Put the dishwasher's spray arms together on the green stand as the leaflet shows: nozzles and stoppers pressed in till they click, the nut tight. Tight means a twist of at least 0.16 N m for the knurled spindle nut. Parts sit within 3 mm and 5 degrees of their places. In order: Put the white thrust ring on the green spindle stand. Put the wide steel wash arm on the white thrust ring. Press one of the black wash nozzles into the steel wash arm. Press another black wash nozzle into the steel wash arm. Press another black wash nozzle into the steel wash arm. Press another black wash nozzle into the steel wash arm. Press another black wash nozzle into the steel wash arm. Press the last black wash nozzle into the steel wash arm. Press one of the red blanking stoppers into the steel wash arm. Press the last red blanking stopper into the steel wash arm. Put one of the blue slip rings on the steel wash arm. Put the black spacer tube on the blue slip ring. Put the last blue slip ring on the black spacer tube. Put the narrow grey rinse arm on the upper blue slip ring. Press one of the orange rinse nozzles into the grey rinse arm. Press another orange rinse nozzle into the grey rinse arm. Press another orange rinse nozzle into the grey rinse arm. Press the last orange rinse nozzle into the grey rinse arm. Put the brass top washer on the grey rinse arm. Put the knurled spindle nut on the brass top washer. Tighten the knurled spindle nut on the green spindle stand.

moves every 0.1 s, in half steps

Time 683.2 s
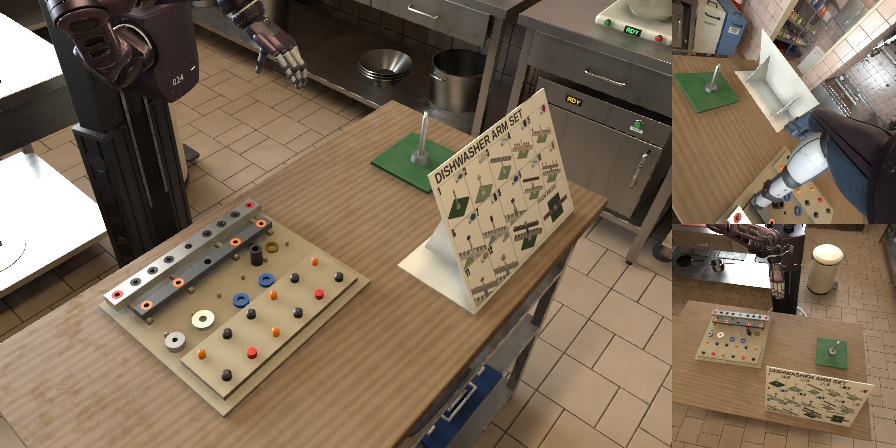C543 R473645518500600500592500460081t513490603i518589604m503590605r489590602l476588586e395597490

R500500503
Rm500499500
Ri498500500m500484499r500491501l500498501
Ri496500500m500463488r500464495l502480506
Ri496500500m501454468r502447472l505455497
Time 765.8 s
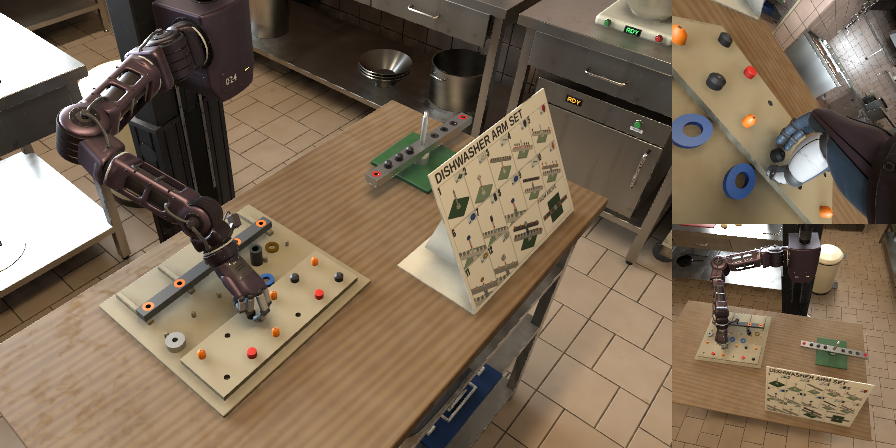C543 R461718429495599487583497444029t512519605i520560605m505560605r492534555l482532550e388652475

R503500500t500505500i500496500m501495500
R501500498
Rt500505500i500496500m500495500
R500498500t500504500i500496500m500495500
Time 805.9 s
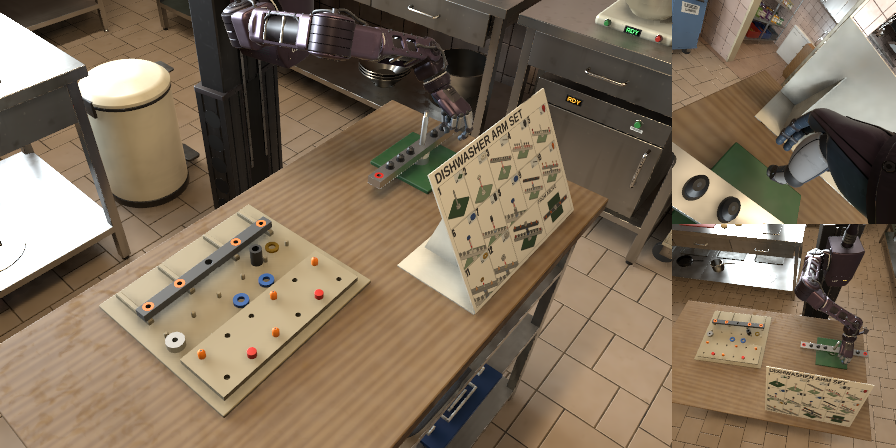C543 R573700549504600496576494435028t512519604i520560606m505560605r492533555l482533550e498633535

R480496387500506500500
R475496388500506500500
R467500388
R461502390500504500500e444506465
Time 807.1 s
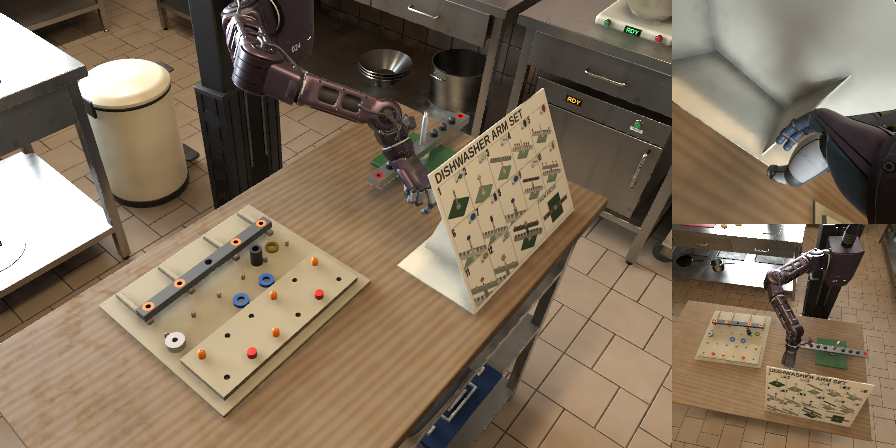C543 R543703486503600497568495427028t512519604i520560606m505560605r492533555l482533550e461641516

R413510423500506500500
R413510423499506502500
R413510423499506502500
R413510423500506500500
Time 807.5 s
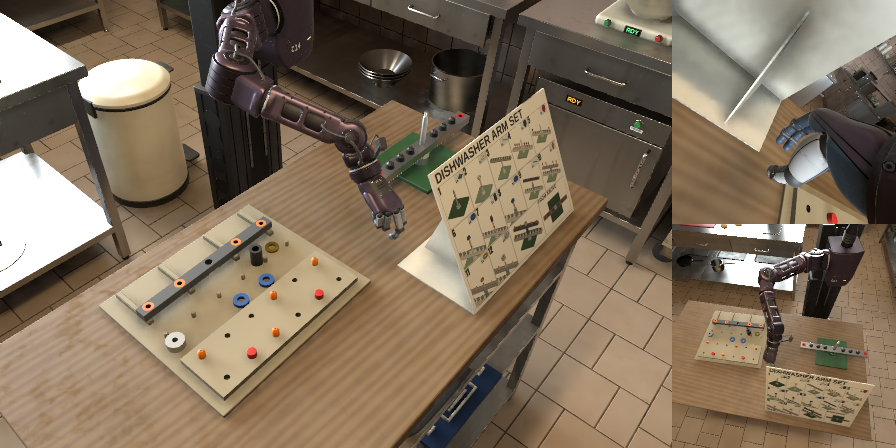C543 R526705470502600496565496424028t512519604i520560606m505560605r492533555l482533550e449645514

R413510423500506500500
R413512423500506500500e467512501
R413510423500506500500
R414510424500506500500
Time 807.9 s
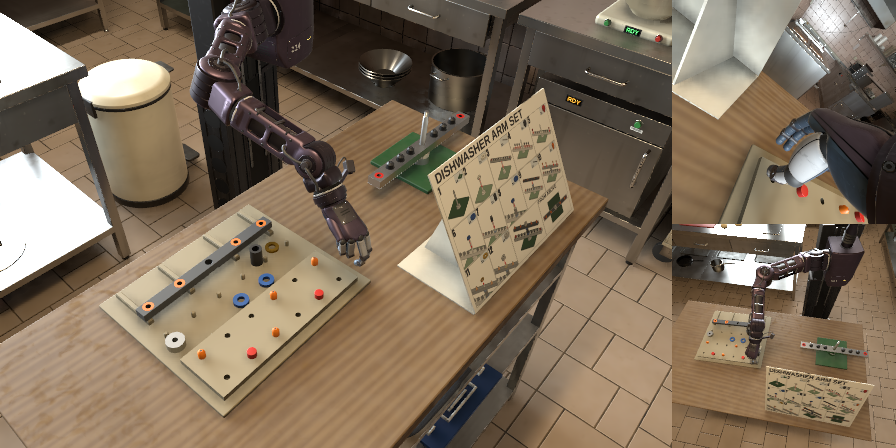C543 R508708454503600497562496422028t512519604i520560606m505560605r492533555l482533550e441648514

R418512426500506500500
R431520438499504502500
R453528459499502502500
R475536480499502502500
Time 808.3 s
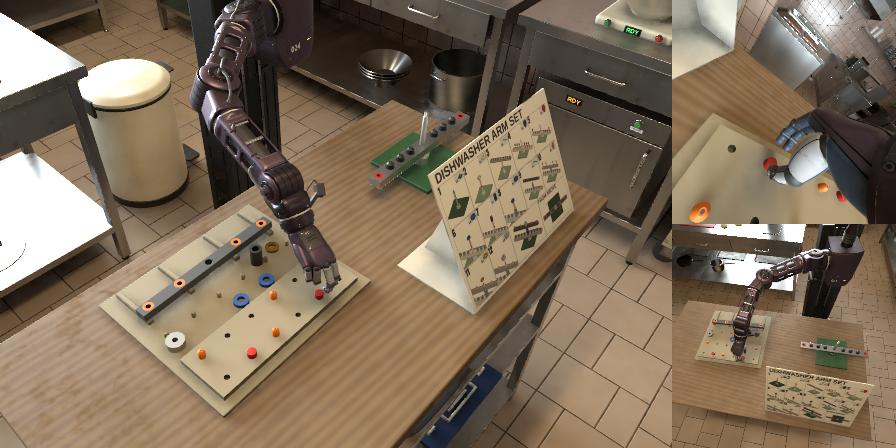C543 R494712441502600498560497420028t512519604i520560606m505560605r492533555l482533550e442653514

R492540494
R499532502
R499516504
hold
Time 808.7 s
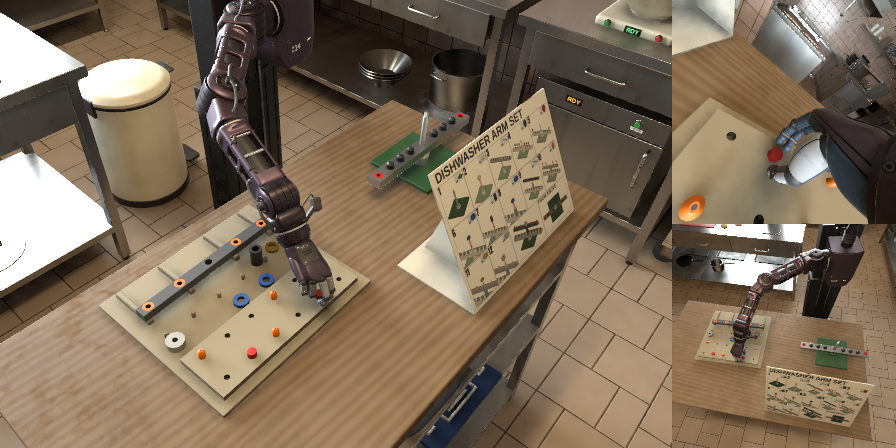C543 R493719440502600497559497419028t512519604i520560606m505560605r492533555l482533550e444656514

hold
hold
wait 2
R501496506
hold
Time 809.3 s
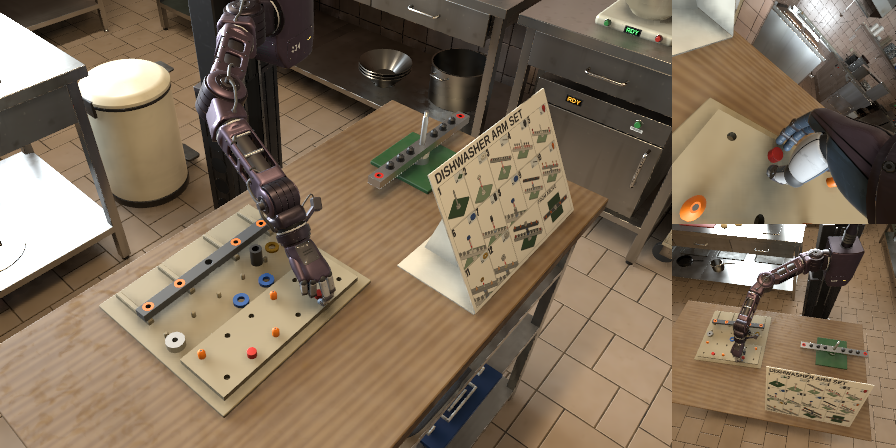C543 R493718440502600497559497419028t512519604i520560606m505560605r492533555l482533550e444656514

R501498506
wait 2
R502500504t500505500i500493500m500495500
hold
Ri500493499m500495500
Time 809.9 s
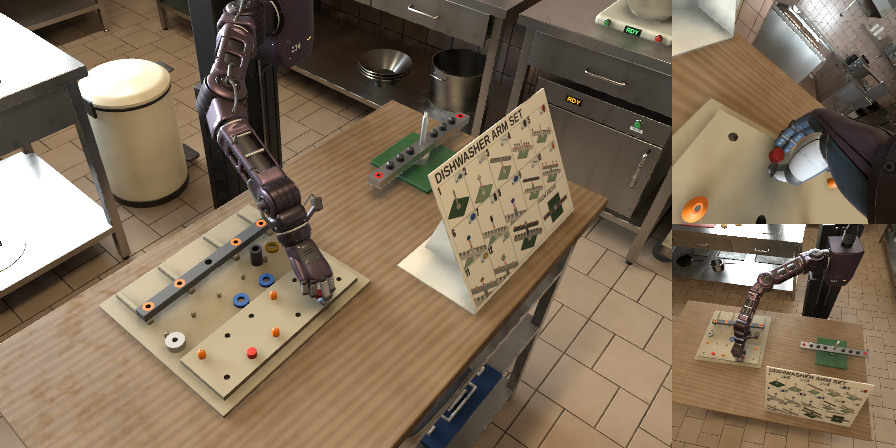C543 R493719440502600497559497419021t512522604i520555606m505556605r492533555l482533550e444656514

Rt500504500i500493499m500495500
Rt500504500i500494500m500495500
Rt500504500i500497500m500495500
Rt500499500i500501500m500495500
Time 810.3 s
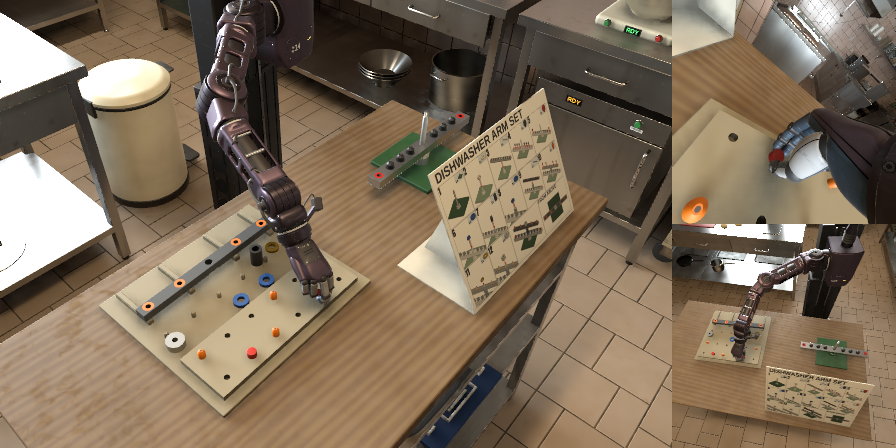C543 R493718440502600497559497419013t512525605i520550606m505551606r492533555l482533550e444656514

hold
Rt501510497i499493498m500497498r500501499
Rt502517495i498490497m500494496r500500497l501500498
Rt502515496
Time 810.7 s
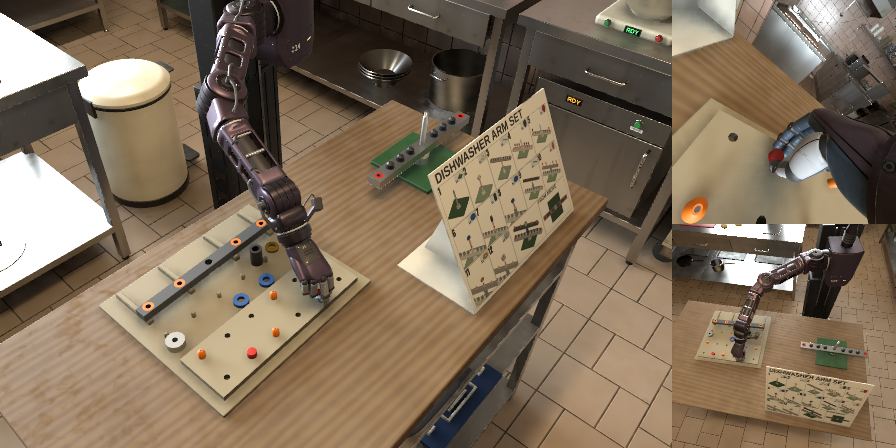C543 R493719440502600497559497419010t512526604i520550606m505548605r492534554l482533550e444656514

R499494504t502516495i498490497m500494497r500500498
R501478506r500500498l501500498
R505460511r500500498
R528456537500498500500r500500498l500500498
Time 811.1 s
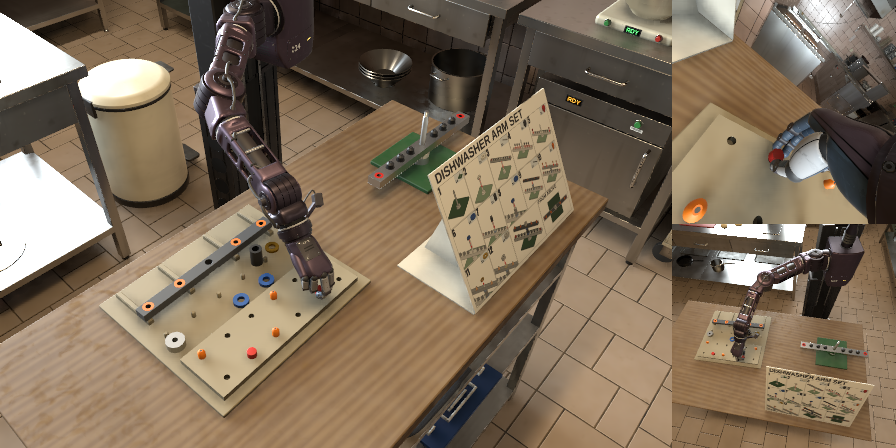C543 R494715441502600497559497419010t512526604i520549606m505548605r492533552l483533547e442654514

R553464567500494500500
R569476589500492500500r500500498l500500498
R574484595500494500500t503518494i498489496m500493497r500500498
R576490597500494500500t504520493i497488495m499492496l500501498
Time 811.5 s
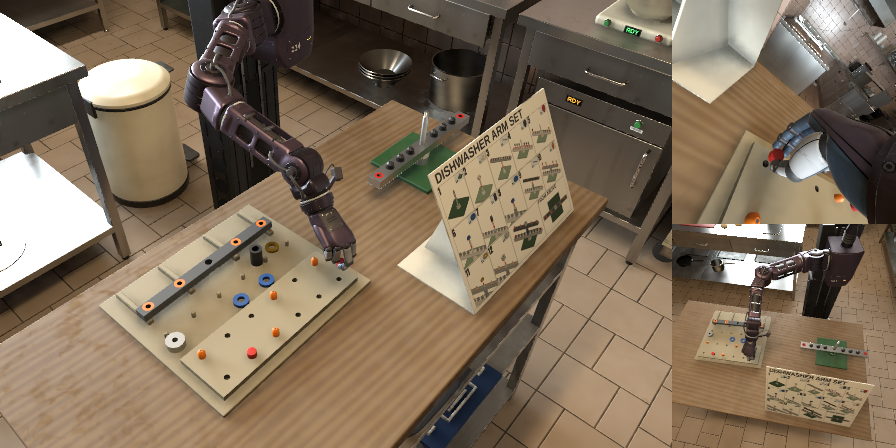C543 R506710456502600497562496422010t512527604i521549606m505549605r492533549l482533545e438650515

R577490595501492498500t504522492i497487495m499491496r500501499e518484498
R577488595501492498500r500501499
R576488597502492501500l500501499
R574490595502494501500r500501499
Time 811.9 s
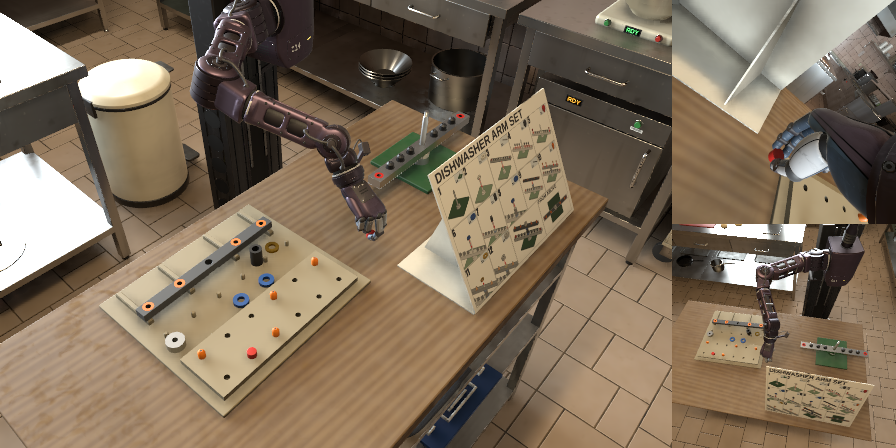C543 R521708474502600497566496425009t512527604i521549606m504548605r492534548l482534543e443647514

R574490595500494500500
R575490594500492500500e555484503
R576488597501492498500
R573488594501492498500i497486494r499501499l500501500
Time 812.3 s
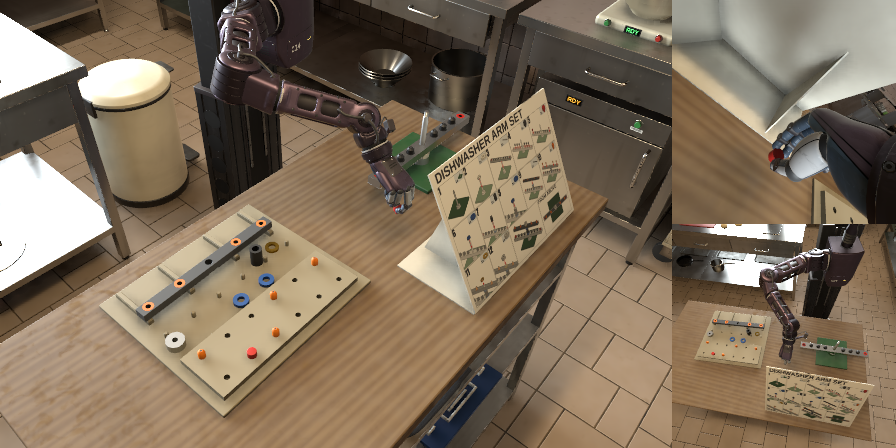C543 R536706493502600497570496428009t512527604i521549606m504548605r492535547l482534543e454644515

R573490597502492501500
R572488599500492500500
R568488601500494500500e575486519
R564490603500494500500e574484524
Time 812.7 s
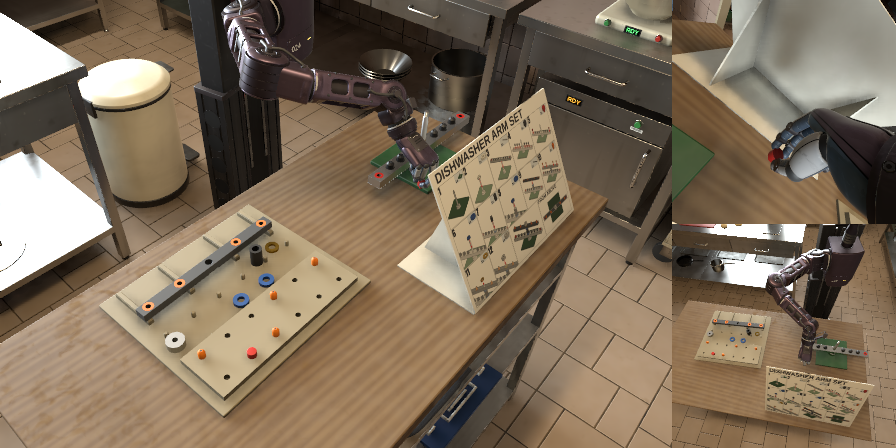C543 R551704512502600498573497432008t511527604i522549606m504547605r491536547l481535543e468643517

R563490604500492500500t505518493i495488495m500495497e578488529
R560490605500492500500t506520492i495487495m500494497e571490531
R557488605501492498500t506521492i496486494m500493497e570490536
R554488610501494498500t504517493i497486494m501495497e573488543
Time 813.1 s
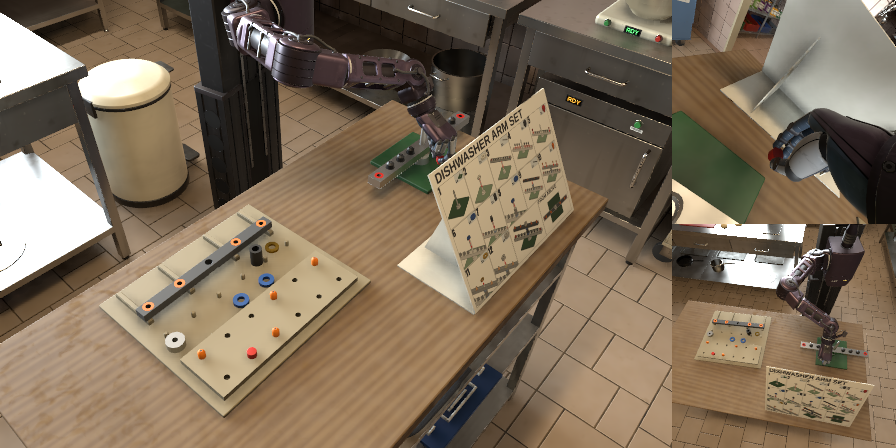C543 R563702532503600498577497436008t513528604i521551606m504547605r491536547l481535543e483640524

R549488609500494500500t503515494m501496498e571482549
R545490612500494500500t503517494i496485494m500495498e572486554
R544488613500492500500t503520493i496484494e568492556
R541490614500492500500t503521492m500494497e568494563
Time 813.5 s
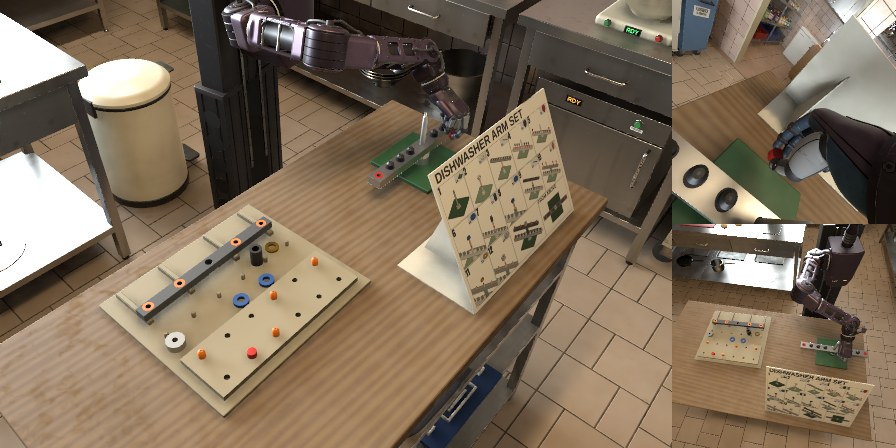C543 R573700554503600498579497439009t513527604i520550606m505547605r491536547l481535543e498638534

R539490614500494500500t502521492i497484493
R536490615500494500500t502518493i497484493m500495497
R536490615501494498500t501516494i497485494m500496498
R532498602501494498500t502514495i497487495m500497499
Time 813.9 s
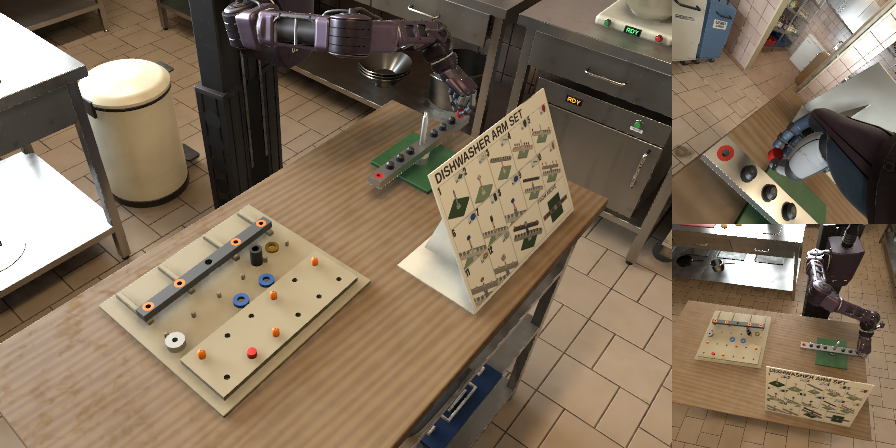C543 R581698576503600498582497443009t513527604i521550606m505547605r491536547l481535543e510638548

R525508582500494500500t502516495e541498566
R514522549t502518494i497485494m500495498
R505528521t502515495i497487495m500497498
R499524504
